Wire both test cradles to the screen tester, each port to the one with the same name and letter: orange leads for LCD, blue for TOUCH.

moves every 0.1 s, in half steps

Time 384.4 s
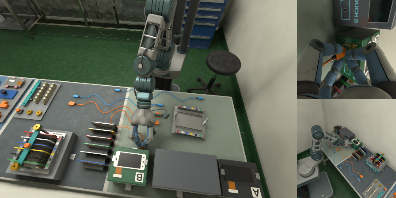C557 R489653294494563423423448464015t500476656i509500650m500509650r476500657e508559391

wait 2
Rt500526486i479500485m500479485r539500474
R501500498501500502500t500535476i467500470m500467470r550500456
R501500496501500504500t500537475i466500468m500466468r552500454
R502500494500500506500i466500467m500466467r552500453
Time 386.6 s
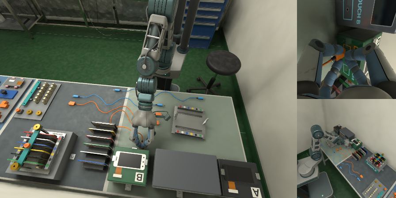C557 R489653293491566425426445461012t500478654i508500649m500508649r476500657e510560390

R497500466
R497500466
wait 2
R496500463
hold
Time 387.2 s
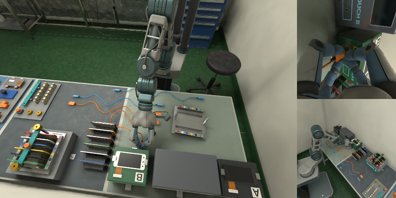C557 R489652291491564424426445462011t500479654i508500649m500508649r475500657e510560389

R496508476
Rt500532479m500467469r555500451
R497502481
Rt500527482r557500449
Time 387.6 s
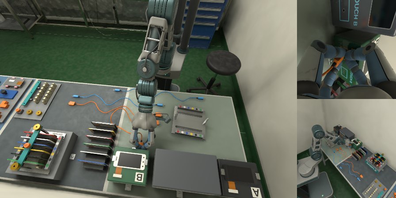C557 R490654290490564424426444462005t500484651i508500649m500508649r472500659e510561388

hold
hold
R497498489
R498498499
R499494516
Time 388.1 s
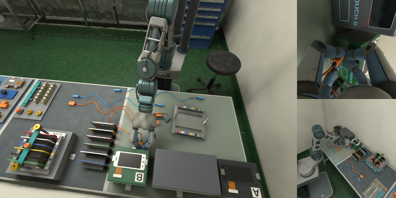C557 R490654291490564424426444463005t500485651i508500649m500508649r472500659e510560389

R501490534498504499500
R504478553500510500500t500522485i468500469m500467469r559500447
R502466559500516500500
R475462557500526500500
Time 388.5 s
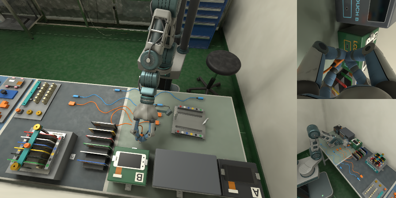C557 R490649300485563424424444468000t500489649i505500648m500506649r471500660e515558399

R442468550500534500500
R420482542500538500500
R409494535500540500500
R408498532500540500500
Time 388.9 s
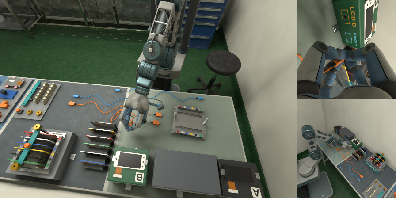C557 R474644309466563430418444490000t500489649i506500648m500507650r471500660e519557406

R408498530500540500500m500466467
R406498530500540500500
R408500530500538500500
R406500532500538500500
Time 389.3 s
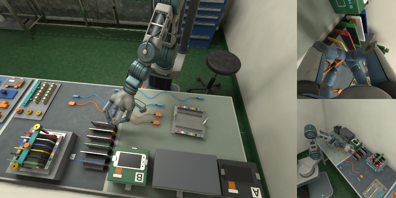C557 R454644316448563442418445513000t500489649i506500648m500508650r471500660e516558401

R406500530498540501500
R408500530498540501500
R408500530500538500500
R406500530500538500500
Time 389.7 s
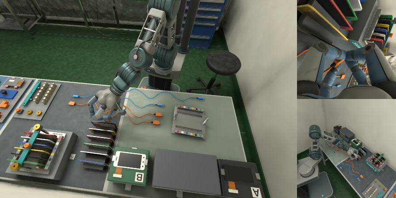C557 R433644323434563459425445536000t500489649i507500649m500508651r471500660e510559394

R407502528500540500500i467500468m500465464
R409504528499540502500
R408506530499538502500
R406512530500538500500
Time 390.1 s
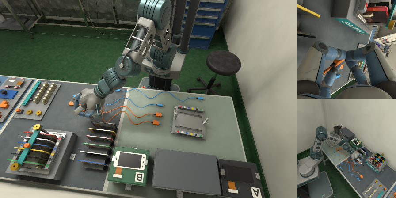C557 R413645330425563479439445556000t500489649i507500649m500509651r471500660e501563385

R407516528500538500500
R409526526499538502500
R416532526499536502500
R429538522499530502500
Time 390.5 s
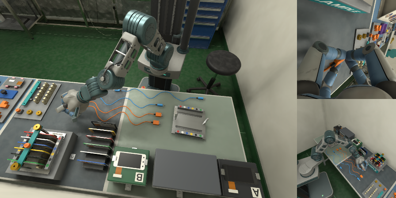C557 R393650336422563501457445571000t500489649i507500649m500509651r471500660e487572374

R448538516499524502500
R471534508499514502500
R486526504500506500500
R498514501500502500500
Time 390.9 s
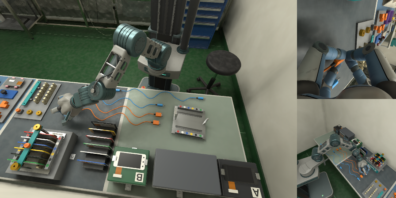C557 R386658339423562511466445576000t500489649i507500649m500509651r471500660e480579368

hold
hold
hold
hold
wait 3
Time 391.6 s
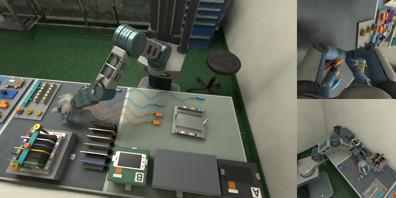C557 R386658339423562511466445576000t500489649i507500649m500509651r471500660e480579368

hold
hold
hold
hold
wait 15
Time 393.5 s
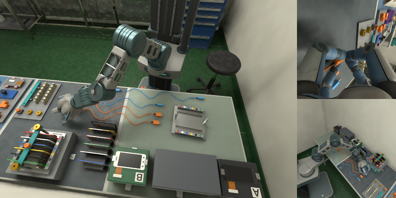C557 R386658339423562511466445576000t500489649i507500649m500509651r471500660e480579368

hold
R500498500t500512493i480500485m500477483r540500477
R500496500t500501500i498500499m500498499r504500499
R500494500t500498500i502500500m500502500r498500500
R500492500t500497500i503500500m500503500r497500499
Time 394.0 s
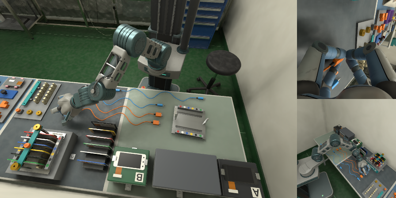C557 R386657339422562511466445576008t500486650i510500650m500513653r466500661e480579368

R503490505t500489502i512500502m500513501r494500498
R509490511t500480505i519500505m500518503r495500497
R517484519t500476507i520500506m500518504r497500497
R525478528500498500500t500488505i515500505m500513503r500500498
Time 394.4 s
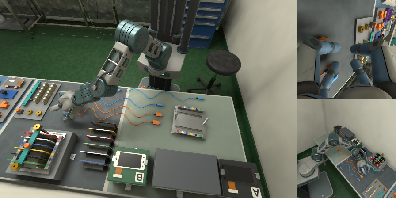C557 R388654342422562511466445576045t500465656i527500655m500529655r462500658e482576370

R529474531i510500503m500508502r502500499
R526474532i506500502r502500500
R520482524m500503501
R514488516500500500500
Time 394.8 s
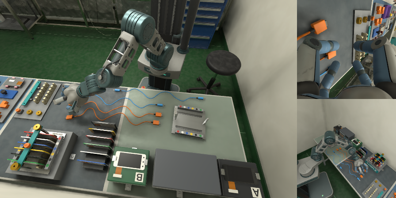C557 R393650348422562510465445576051t500465657i534500657m500535657r464500657e487570376

R507494506t500499500
hold
hold
hold
hold
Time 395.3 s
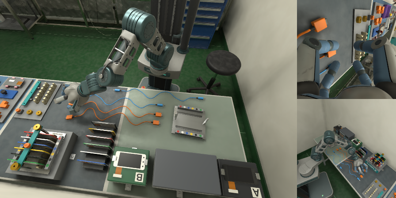C557 R394649348422562510465445576052t500464657i535500657m500535657r464500657e488570377

R505500497500494500500
R510500494500486500500
R515498492500478500500
R518498488500474500500
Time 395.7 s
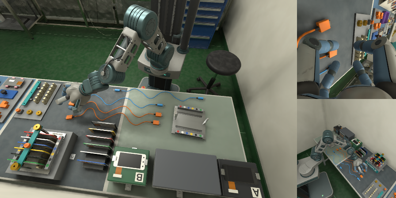C557 R396649347422562502459445572052t500464657i535500657m500535657r464500657e490567380

R518500488500474500500
R515500490500478500500
R510500493500482500500
R505500495500488500500
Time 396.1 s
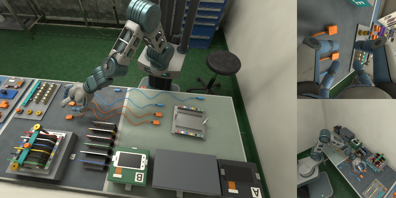C557 R399649344422562490447445564052t500464657i535500657m500535657r464500657e492564385

R502500499
hold
hold
R494510484501500498500
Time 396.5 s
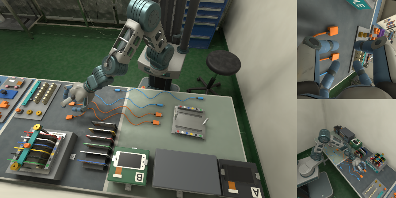C557 R399649344422562488446445563052t500464657i535500657m500535657r464500657e493564385

R486522467
R480532455
R480534453500502500500
R484532462
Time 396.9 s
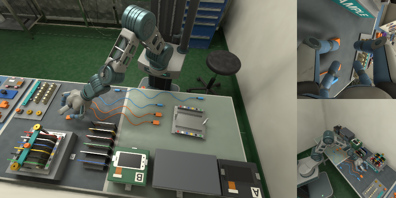C557 R396655335423563489446445563052t500464657i535500657m500535657r464500657e487569378

R490528476
R494518490
R497512495500500500500
hold
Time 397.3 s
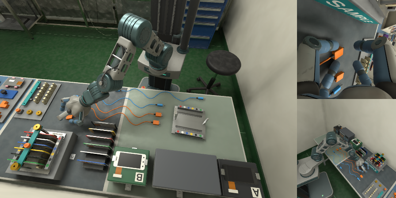C557 R394660332423563489446445564052t500464657i535500657m500535657r464500657e484573374

hold
R500506500t500504500i495500500m500495500r505500500
R500508500t500510500i489500500m500489500r511500500
R500512500t500510500i489500500m500489500r511500500
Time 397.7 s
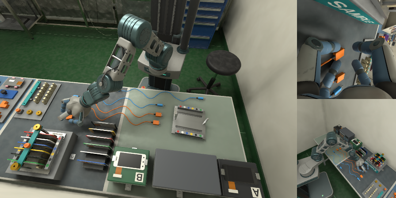C557 R394661332423563489446445564039t500471657i529500657m500529657r471500657e484573373

R500510500t500510500i489500500m500488500r511500500
R500506500t500499501i489500500m500489500r498500500
Rt500506497i490500495m500490495r512500495
R500502500t500515492i480500487m500480487r524500486
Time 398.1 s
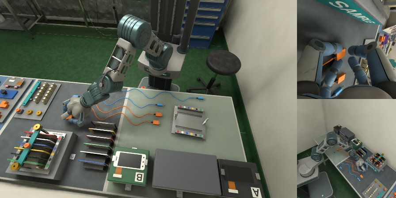C557 R394661332423563489446445564023t500474657i516500655m500516655r475500657e484573373

R500496500t500522488i474500480m500474480r534500479
R499480502t500518491i483500488m500483488r529500483
R499468502t500512494i495500497m500495497r520500490
R500464500t500507497i502500501m500502501r513500494
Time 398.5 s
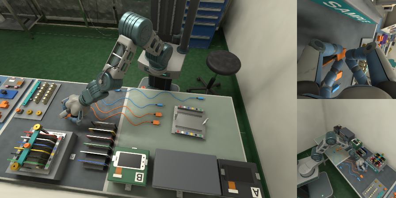C557 R394657332423563489446445564016t500475656i510500650m500510650r476500656e485572374

R500468500i502500501m500502501
R500480500
hold
hold
hold
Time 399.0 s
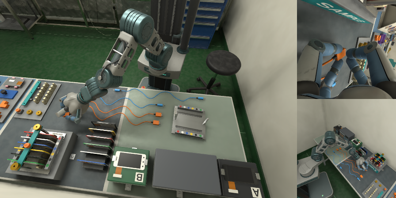C557 R394653332423563489446445564019t500475656i512500651m500512651r476500656e486570376

R502476499
R511454497500498500500
R540448491500490500500
R568458482499480502500
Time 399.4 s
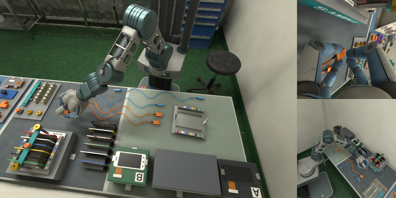C557 R398646331423563487444445562019t500475656i512500651m500512651r476500656e491567380

R585472478499472502500
R594486477500464500500
R596494477500462500500t500509496i498500499m500497499r515500493
R596496477499462502500t500512495i494500497m500494497r519500491
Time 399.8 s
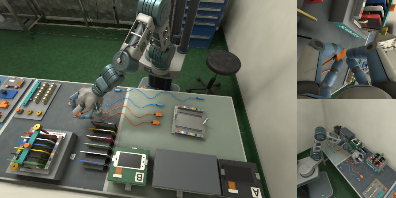C557 R418642326428562468431444547018t500475656i512500651m500512651r476500656e503561390

R594496475499460502500t500514494i491500495m500491495r522500489
R594496475500460500500t500516492i489500493m500489493r525500486
R594494475500460500500t500518491i487500491m500487491r528500484
R594494475500460500500t500520490i484500490m500484490r531500482
